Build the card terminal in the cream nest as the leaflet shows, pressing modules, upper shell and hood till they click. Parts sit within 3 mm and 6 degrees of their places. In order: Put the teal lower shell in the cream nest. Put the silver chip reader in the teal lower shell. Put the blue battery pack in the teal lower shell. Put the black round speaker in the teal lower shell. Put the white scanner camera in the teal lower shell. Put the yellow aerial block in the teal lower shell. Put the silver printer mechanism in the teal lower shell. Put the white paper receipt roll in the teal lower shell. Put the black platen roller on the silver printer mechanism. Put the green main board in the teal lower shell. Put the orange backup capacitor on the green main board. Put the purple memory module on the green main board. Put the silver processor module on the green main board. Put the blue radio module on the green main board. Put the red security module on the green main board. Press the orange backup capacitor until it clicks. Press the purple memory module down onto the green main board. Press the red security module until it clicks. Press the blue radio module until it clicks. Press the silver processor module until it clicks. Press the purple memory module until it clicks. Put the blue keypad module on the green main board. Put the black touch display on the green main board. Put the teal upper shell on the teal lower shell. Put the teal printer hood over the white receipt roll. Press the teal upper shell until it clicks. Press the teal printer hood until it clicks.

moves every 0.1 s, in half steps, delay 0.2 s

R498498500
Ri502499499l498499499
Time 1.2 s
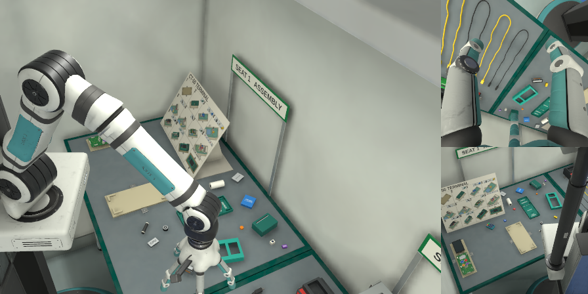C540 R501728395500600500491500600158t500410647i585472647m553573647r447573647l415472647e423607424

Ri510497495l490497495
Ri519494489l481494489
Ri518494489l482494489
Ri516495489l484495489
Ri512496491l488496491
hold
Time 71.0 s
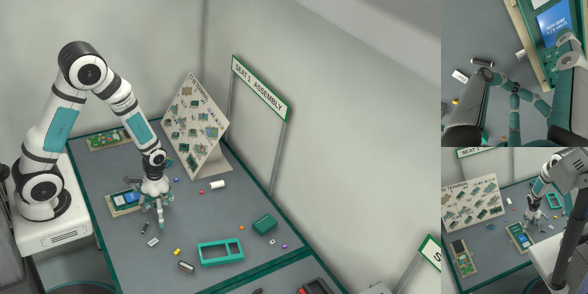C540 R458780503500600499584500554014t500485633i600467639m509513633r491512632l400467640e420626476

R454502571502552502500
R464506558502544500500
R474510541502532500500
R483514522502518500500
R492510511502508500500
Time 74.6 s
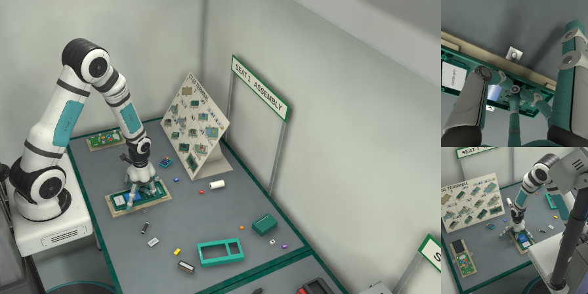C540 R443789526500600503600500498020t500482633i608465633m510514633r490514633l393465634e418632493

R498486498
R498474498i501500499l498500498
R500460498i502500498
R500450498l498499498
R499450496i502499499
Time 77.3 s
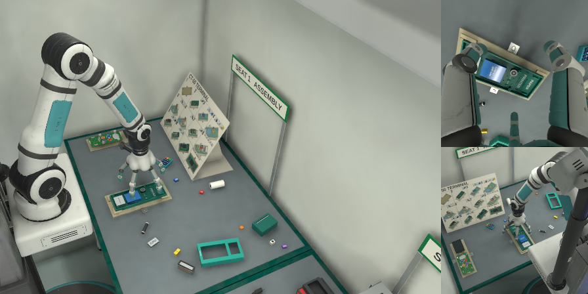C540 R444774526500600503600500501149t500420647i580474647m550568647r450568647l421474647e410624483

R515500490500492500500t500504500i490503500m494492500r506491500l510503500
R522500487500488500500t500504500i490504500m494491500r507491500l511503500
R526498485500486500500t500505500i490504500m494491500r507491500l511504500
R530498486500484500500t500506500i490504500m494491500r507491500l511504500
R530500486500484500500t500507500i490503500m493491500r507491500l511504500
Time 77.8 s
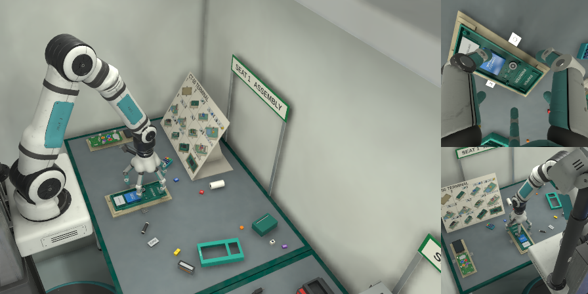C540 R449774524500600503600500510122t500429647i565479647m540555647r460555647l436479647e413625482

R530500484500484500500t500508500i489503500m493491500r507491500l511503500
R533498482500484500500t500508500i489503500m493491500r507491500l511503500
R535498482500482498500t500509500i489504500m493491500r507491500l511504500
R535500482500482498500t500508500i489504500m493491500r507490500l511504500
R535500482500482500500t500509500i489504500m493490500r507490500l511504500
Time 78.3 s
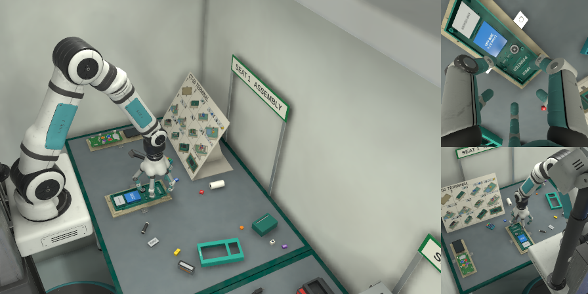C540 R458774520499600503597500525092t500440647i550484647m531542647r470541647l452484647e417626481

R537498483500482500500t500510500i489504500m493490500r507490500l512504500
R537498483500482500500t500511500i489503500m493490500r507490500l512504500
R535498482498482500500t500511500i488503500m493490500r507490500l512504500
R533500482498482498500t500511499i488504499m493490499r507490499l511504499
R535500482500482498500t500511499i488504499m493490499l506502499
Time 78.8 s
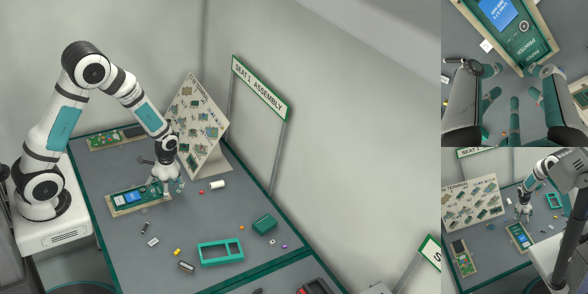C540 R468775516498600503591500542059t500456647i534489647m520528647r480527647l469490647e422628479

R535500480500482500500t500511500i494502500m496495500r504495500l506502500
R535498482500482500500t500511500i495502500m497496500r503496500l504501500
R535498482500482500500t500511500i497501500
R535498482500482498500t500505498i490503496m494492496r505492496l509503496
R535500482500482498500t500516491i474508484m484478484r516478484l526508484
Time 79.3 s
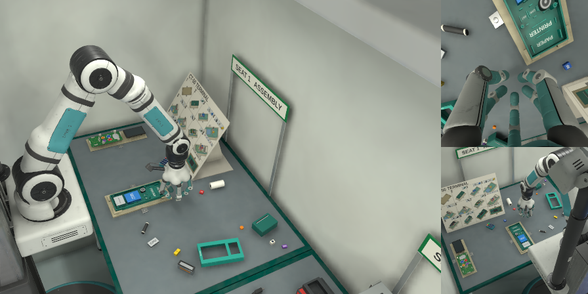C540 R478775512498600502582500557031t500473647i521493647m513518647r487518647l479493647e427630478

R535500482500482500500t500501501i501500501m500501501r499501501l499500501
R535498482500482500500t500501500i500501500m499500500r500500501l500500501
R534498484500482498500t500500501i501502500m499499499r501499499l500502500
R532500484500482500500t500498502i507498503m504505503r496505503l493498503
R532500484500482500500t500498502r496506503
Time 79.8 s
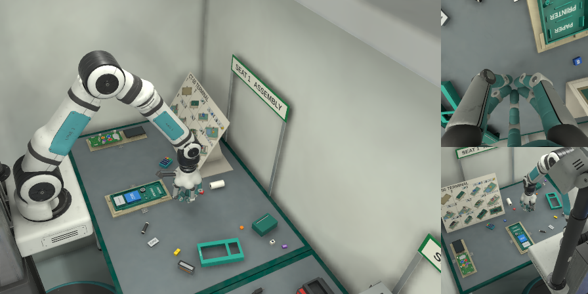C540 R487775508498600502572500569015t500481645i512496644m508511644r492511644l487495644e432632477

R533500482498484498500t500498502
R533498482498484498500m502503501r498503501
R534498484500482500500
R532498484500482500500
R532498484500484500500
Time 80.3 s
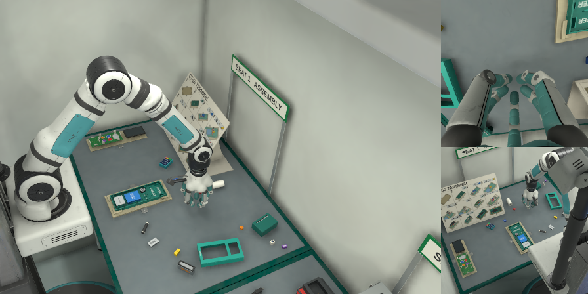C540 R497775504499600501558500581024t500479646i519494646m512516647r488516646l481493646e437635475

R532498484500484500500
R530500484500484500500
R530500484500484498500
R546500476500476498500
R573500465500462498500
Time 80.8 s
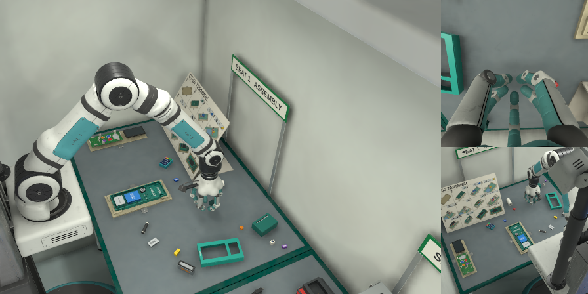C540 R506775500498600501544500590025t500479646i519494647m512517647r488516647l481493647e441639474

R592500460500454498500
R594500458500450500500
R592500458500450500500
R593500456500452498500
R595500456501452496500
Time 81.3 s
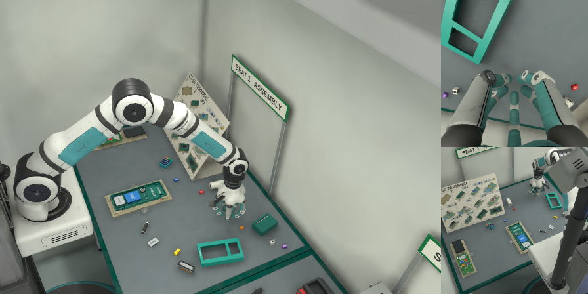C540 R529776491498600500506500600025t500479646i519494647m512517647r488516647l481493647e452648470

R594500458500450498500
R592504460500450498500
R590510459500452498500
R579516464500460498500
R562524472500468498500
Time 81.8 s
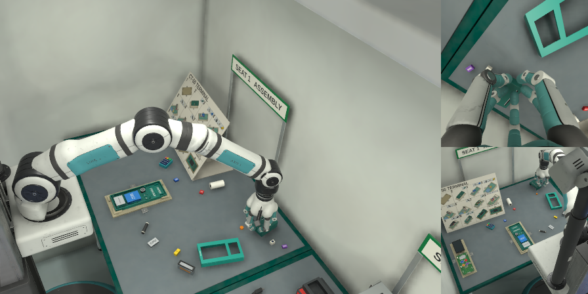C540 R555777479499600500460499592025t500479646i519494647m512517647r488516647l481493647e464666465

R539524483501478496500
R517522492501490496500
R506512497
hold
R498498500
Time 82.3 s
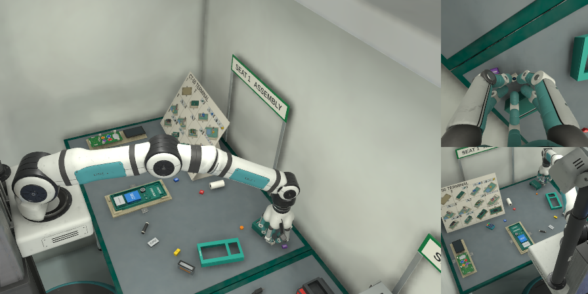C540 R567783474500600500441500581025t500479646i519494647m512517647r488516647l481493647e472686462

R498498500500500500500
R498498500
hold
hold
hold
R496496501
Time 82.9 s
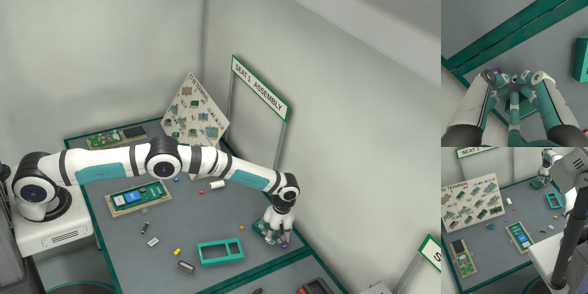C540 R568784474500600500441500581025t500479646i519494647m512517647r488516647l481493647e472687462

hold
hold
R498500500
R498510498500502500500
R498522498
R496524497500502500500
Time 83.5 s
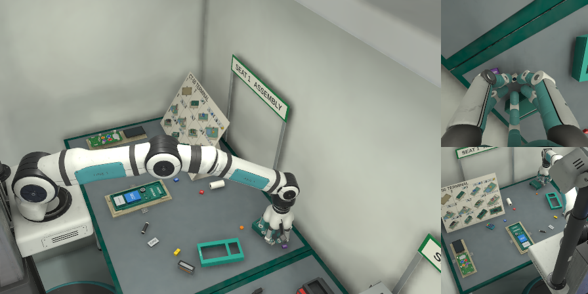C540 R567784474500600500441500581025t500479646i519494647m512517647r488516647l481493647e472687462

R496518497
R498514498
R498510500
R498504500
hold
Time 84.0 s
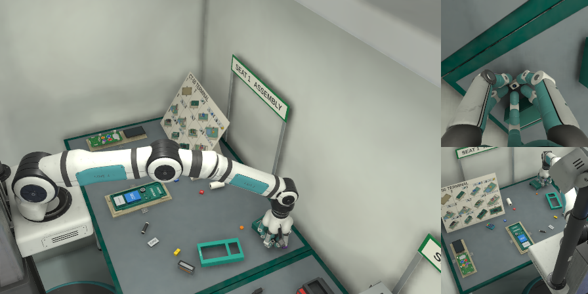C540 R567790474500600500443500582025t500479646i519494647m512517647r488516647l481493647e473691462

hold
Rt500503500i497501500m498497500r502497500l503501500
Rt500505500i495502500m497496500r503496500l504502500
Rm497496500l505502500
Rt500505500i495502500m497496500r503496500l505502500
Rt500505500i495502500m497496500r503496500l505502500
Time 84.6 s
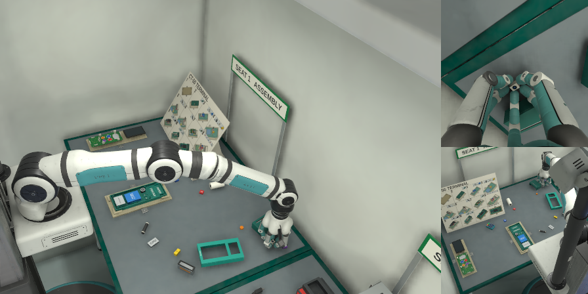C540 R567790474500600500443500582018t500483647i517495647m510514647r490514647l483494647e473691462

Rt500505500i496501500m497495500r503496500l501500500
Rt500501500i497501499m499498499r501498499l503501499
Rt500503497i492502495m496494495r504494495l508502495
Rt500504497i491503495m495494495r505493495l509503495
Ri492503495m496494496r504494496
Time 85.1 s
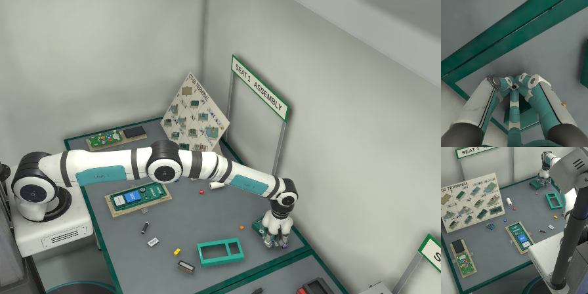C540 R567790474500600500443500582012t500486647i515495648m508512648r491512648l485495648e473691462

Rm498495497r503495497l507503496
hold
hold
hold
hold
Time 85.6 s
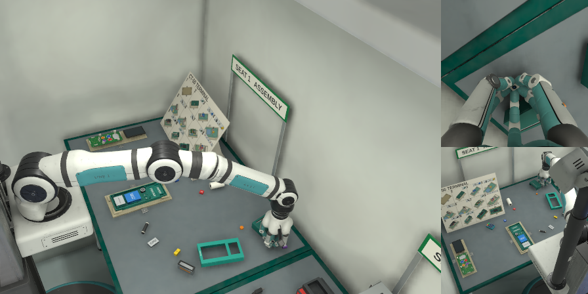C540 R567790474500600500443500582010t500487646i514495647m507511646r492511646l486496647e473691462

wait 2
R498498500
R498492500
R498484500m499495498r502494497l507502497
R495484491
R489492476500498500500
R488502470
R491510479500498500500
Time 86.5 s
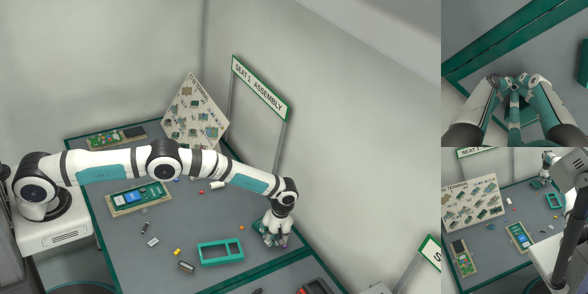C540 R567788473500600500442500582011t500487646i514495647m507511646r492511646l486495647e472689462

R493512491
hold
hold
Ri494502497m500496499r502496498l506502497
Rt500501499i498501499m500499499r501499499l502501499
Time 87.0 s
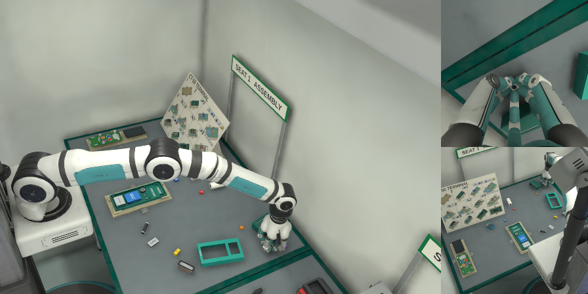C540 R565790469500600500441500581011t500487646i514495647m507511646r492511646l486495647e472687460

Rt500499500i501500500m500501500r499500500l499500500
Rr499500500
R498498498t500499500i501500500m501501500r499500500
Rt500499500r499501500l499499500
Rt500497500i503499500m502502500r498503500l497499500
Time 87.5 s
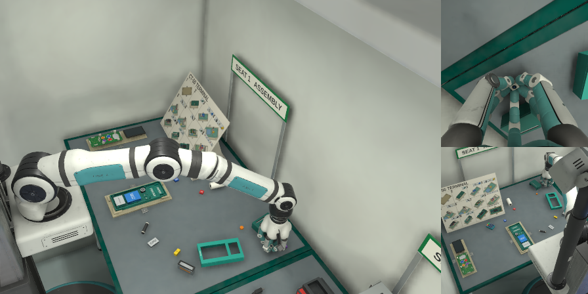C540 R565790469500600500441500581013t500485647i516495647m507512647r491512647l485495647e472687460

Rl496499500
Rr499501500l497499500
Ri501500500m501501500l499499500
hold
hold
R498496500
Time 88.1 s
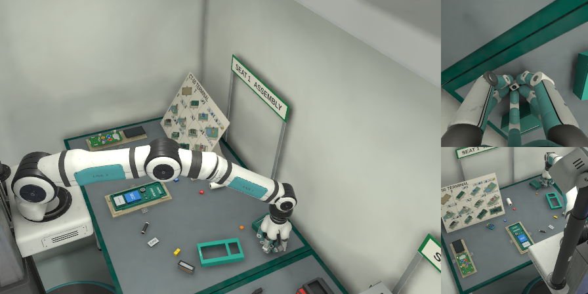C540 R566790469500600500441500581019t500482647i518494647m510514646r490514647l482494647e472687460

R498488500
R498478500i499500500
R498462500m501500500l500501500
R498448500
R496444499i499500499r500501500
R496450499
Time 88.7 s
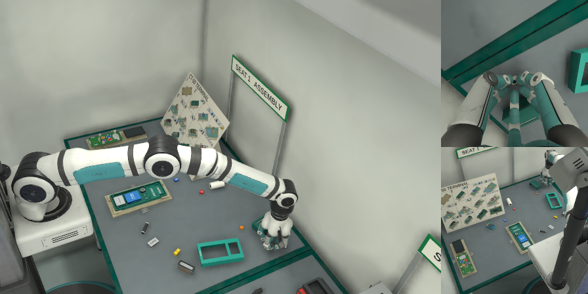C540 R566784469500600500441500581019t500482647i518494647m510515646r490514647l482494647e472684460

R498462500
R498474500
R498486500
hold
hold
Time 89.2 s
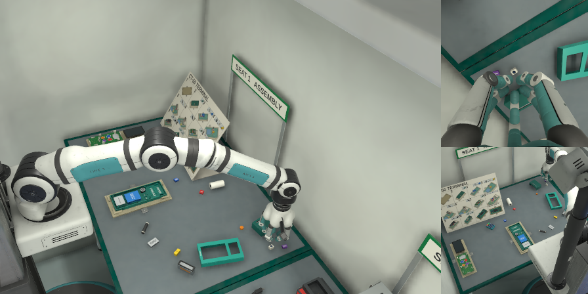C540 R565774469500600500441500581020t500482647i517495646m511515647r490515647l482494647e470677459

Rt500499500i501500501
Rt500489504i513496505m506509504r494508504l487496504
Rt500466507i547485507m520527507r480527507l454485506
Rt500445504i571477497m533546504r466546504l430477497
Rt500444496i574476483m535548496r465548496l427476484
Rt500460493i549484481m525535493r475534493
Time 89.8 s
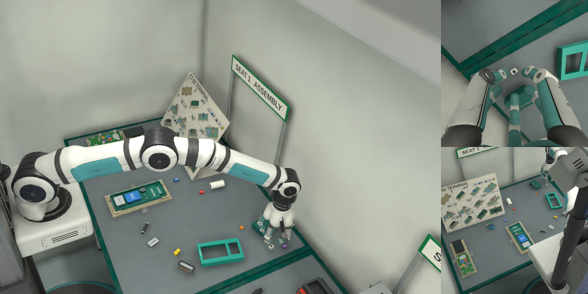C540 R565774469500600500441500581060t500460653i543486654m522530652r478530653l456486654e470677459

Rr487518493l476492486
Ri512496491l489496492
Ri510497492l490497492
Rt500505500m500499500r500499500l492497493
R498498500500502500500t500511500m497496500r503496500
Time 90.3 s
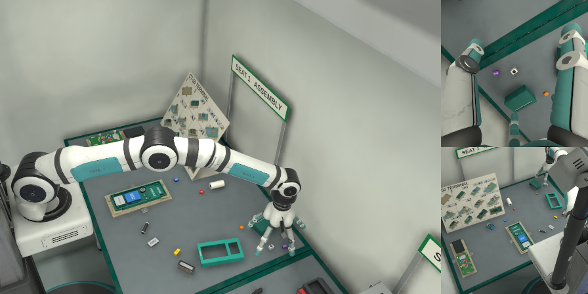C540 R565774469500600500441500581158t500410647i605466636m552572647r448572647l395466636e470677459

R498498500500504500500t500512500m495493500r505493500
R498498500500504498500t500509499m494492499r506492499
R498498500500506498500t500506499m494492499r506492499
R498500500500508500500t500505500m494492500r506492500
R498502500500510500500t500505500m494492500r506492500
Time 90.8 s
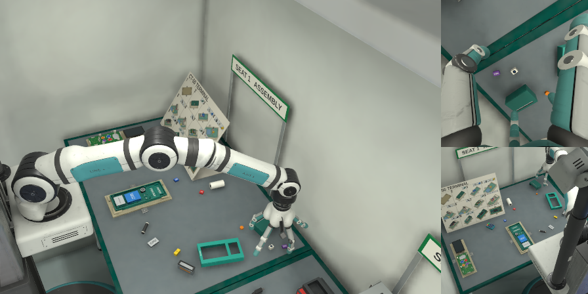C540 R566774469500600500444500583140t500424647i613464629m546564647r453564647l389464631e470677459

R498500500500512500500t500505500m494491500r506491500
R496500499500512500500t500506500m494491500r507491500
R496500499500512500500t500507500m494491500r507491500
R498500500500514500500t500507500m493491500r507490500
R498500500500516500500t500507500m493491500r507490500
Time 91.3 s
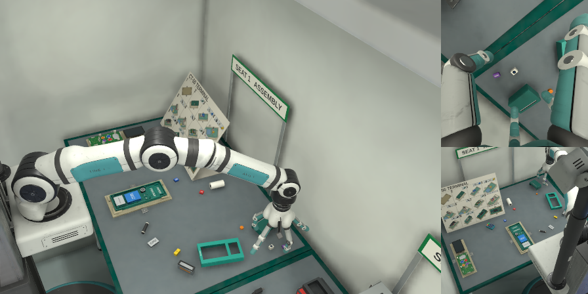C540 R565775469500600500453500588114t500432647i613464629m537551647r463551646l389464631e470677460

R498502500500514500500t500508500m493491500r507490500
R498502500500514500500t500508500m493490499r507490499
R498500500500516500500t500508500m493490495r507490495
R498500500500516500500t500509500m493490491r507491491
R498500500500514500500t500510500m494491489r506491489
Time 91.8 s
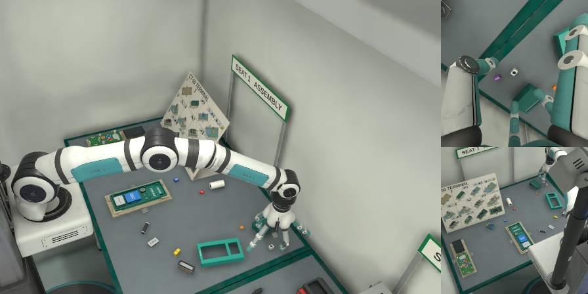C540 R566776469500600500466500594082t500444647i613464629m527538646r473537646l389464631e470678460

R498502498500514500500t500511497m494492491r506492491
R498502498500514500500t500511492m494492494r506492494
R498502500500514500500t500511489m494492498r506492498
R498500500500516500500t500510489m496495499r504495499
R498500500500516500500t500510493m497495499r503496500
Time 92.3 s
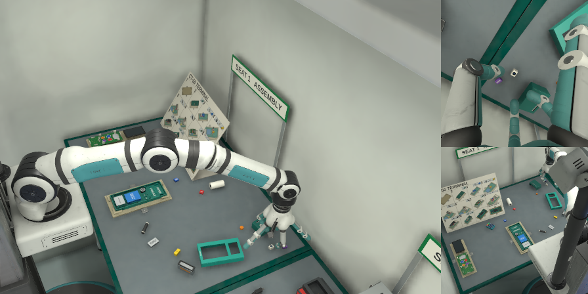C540 R566777469500600500479500598048t500461641i613464629m517524633r483523633l389464631e470679459

R498500500500514498500t500509497m497496500r503496500
R498502500500514498500t500507499
R498502500500514500500t500506500m498498500
R498502500500514500500t500505500
R498500500500516500500t500502499m499498499r501498499
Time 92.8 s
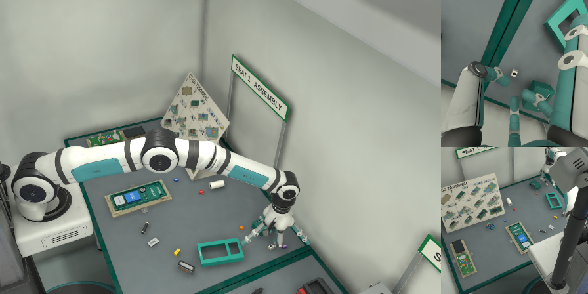C540 R566777469500600500494500600028t500475633i613464629m512517633r488517633l389464631e470679460

R498500500500516500500t500505497i498500502m497495497r503496497l501500501
R498502500500514500500t500500499i500499500m500499500r500500499l498500498
R498500500500514500500t500501501m501501501r499501501
R498500500500514500500i501500499
R498500500500514500500l497499497
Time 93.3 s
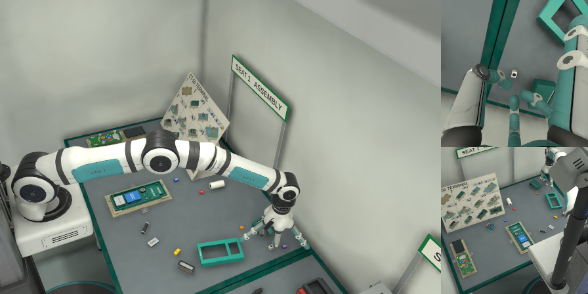C540 R566778469500600500508500600021t500480631i612463630m511514632r489514631l389464631e470680460

R498500500500514500500m500501500
R498500500500514500500
R498502500500514500500i502499498
R498502500500514500500
R498500498500514500500
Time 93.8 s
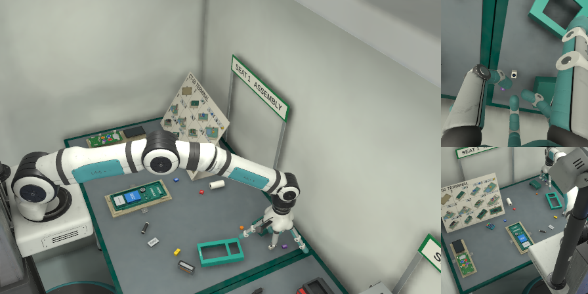C540 R566779469500600500522500598023t500480633i611464631m512516633r488516633l389464631e471681460

R498500498500514500500
R498502500500514498500
R498502500500514498500
R498500500500514500500
R498500500500512500500
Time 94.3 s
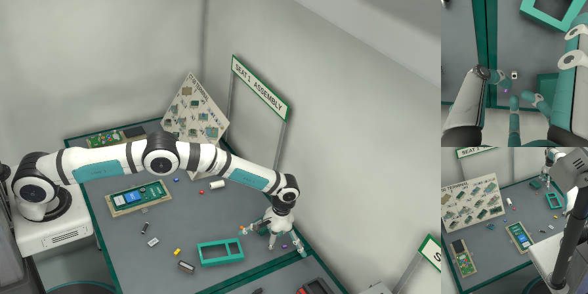C540 R566780469500600500535500594024t500480633i613463629m512516633r488516633l389464631e471681460

R498500500500514500500
R498502500500522500500
R498504500500530500500
R498506500500534500500
R498506500500534500500
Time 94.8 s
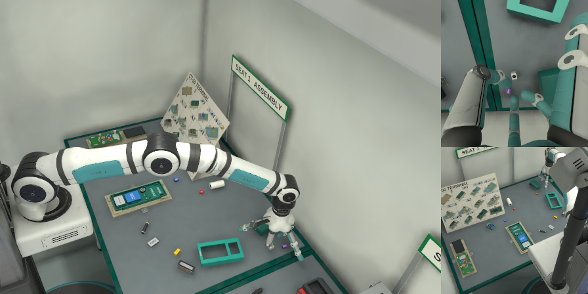C540 R566781469500600500550500586024t500480633i613463629m512516633r488516633l389464631e471682460

R498506500500532500500
R498508500500532500500
R498510500500528498500
R498512500500522498500
R498514500500514500500
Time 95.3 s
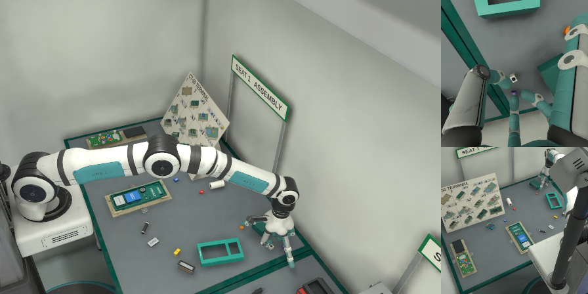C540 R566784469500600500575500566024t500480633i613463629m512516633r488516633l389464631e471684460

R498516500500508500500
hold
hold
hold
hold
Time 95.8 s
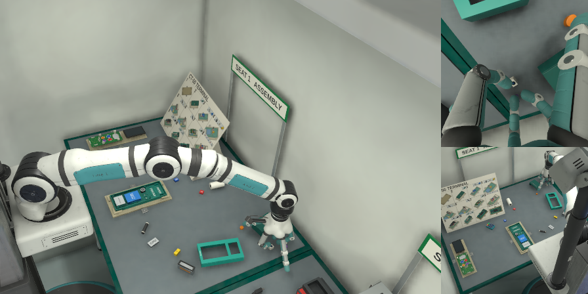C540 R566787469500600500581500559024t500480633i613463629m512516633r488516633l389464631e472686460

R498512498
R499524496502498500500
R499524496
R498514498
R498504500
hold
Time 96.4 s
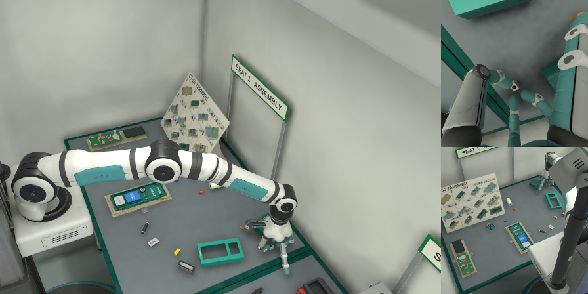C540 R566791468500600501580500559024t500480633i613463629m512516633r488516633l389464631e473689459

hold
Rt500504500m498497500r502497500l499499498
Rt500505500m497496500r503496500
Rt500505500m497496500r503496500
Rt500505500m497496500r503496500
Rt500505500m497495500r503496500
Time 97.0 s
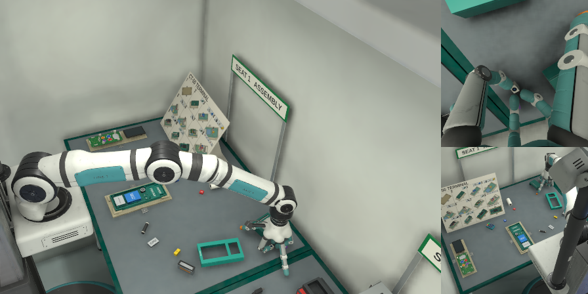C540 R566792468500600501580500560018t500483633i613463629m510514633r490514633l390464632e473689459

Rt500501499m500499499r501499499l496499496
Rt500502497i498501501m498497497r502498497l497499497
Rt500503497i496502504l499500500
Ri495502504r501499499l501501501
Rt500503498i497501503l502501501
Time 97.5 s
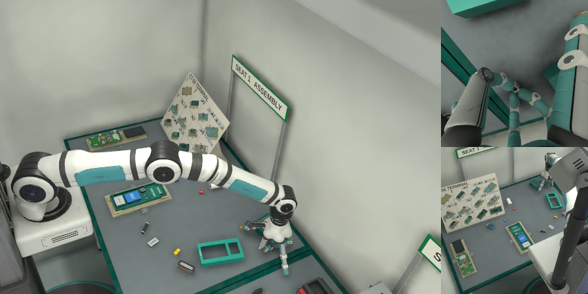C540 R566792468500600501580499560013t500485633i613463629m509512633r492511633l391464633e473689459

R498500500i498501502l503501502
Rl505501503
Rl506502504
hold
hold
